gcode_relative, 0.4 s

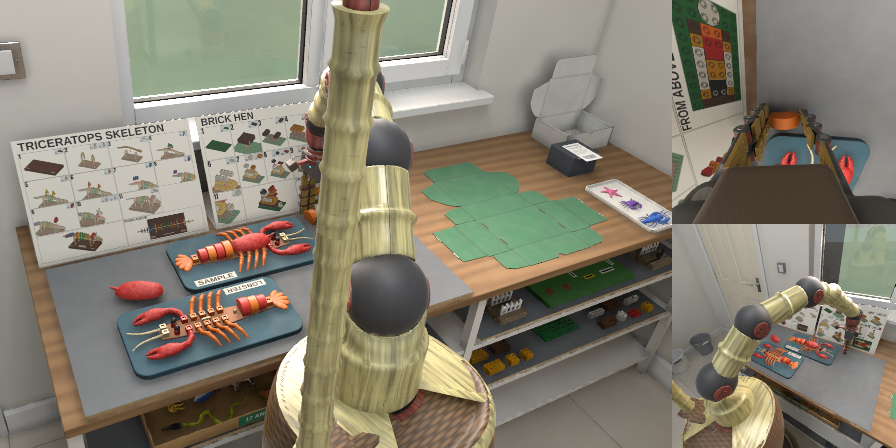R 639 -431 42, 0 0 -100, -99 14 0, 49. Base. Camera -407 604 1000, 56 -61 -56, -69 -72 9

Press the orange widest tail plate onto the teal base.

G91 G1 X-12.9 Y26.0 Z56.8 A-0.1 B0.4 C-1.5 S39.4
